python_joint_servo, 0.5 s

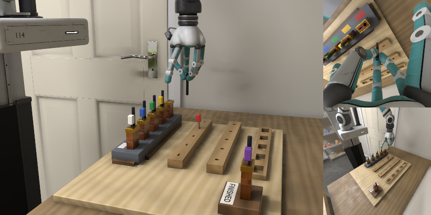R joints -39 33 110 0 37 31, 451 316 177, 0 0 -100, 99 13 0, 2, tips 0 -9 146, 96 -31 142, 5 7 147, -5 7 147, -95 -31 142. Torso joints 809. Base. Camera 853 -639 343, -44 86 -25, 89 46 -1
arm.servo_j([-0.677, 0.580, 1.918, 0.003, 0.641, 0.546])
arm.gripper.move(0.002)
arm.move_thumb(0.000, -0.009, 0.146)
arm.move_index(0.096, -0.031, 0.142)
arm.move_middle(0.005, 0.007, 0.147)
arm.move_ring(-0.005, 0.007, 0.147)
arm.move_little(-0.095, -0.031, 0.142)
torso.move(0.809)
base.move(0.000, 0.000, 0.000)

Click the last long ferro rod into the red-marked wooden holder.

arm.servo_j([-0.743, 0.523, 2.067, 0.010, 0.553, 0.605])
arm.gripper.move(0.014)
arm.move_thumb(0.000, 0.015, 0.129)
arm.move_index(0.093, -0.031, 0.144)
arm.move_middle(-0.008, -0.012, 0.130)
arm.move_ring(0.008, -0.013, 0.131)
arm.move_little(-0.089, -0.029, 0.145)
